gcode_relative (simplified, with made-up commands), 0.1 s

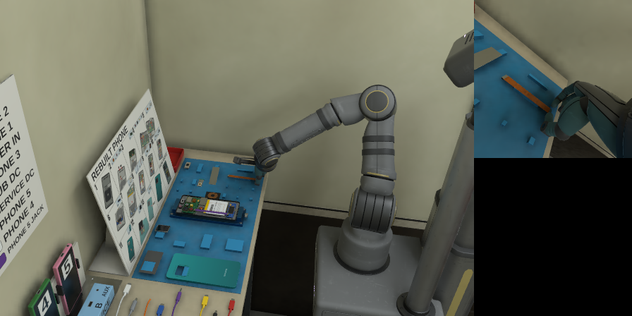R 367 -234 3, 12 0 -99, -9 -100 -1, 7, tips 15 26 90, 15 54 92, 6 37 62. Base. Camera 265 979 928, 12 -81 -57, -99 -16 3

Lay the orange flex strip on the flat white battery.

G91 G1 X0.0 Y0.0 Z0.0 A0.0 B0.0 C0.0 S3.8
M100 (thumb) 0.0 2.3 -0.2
M100 (index) 1.2 -6.4 -1.3
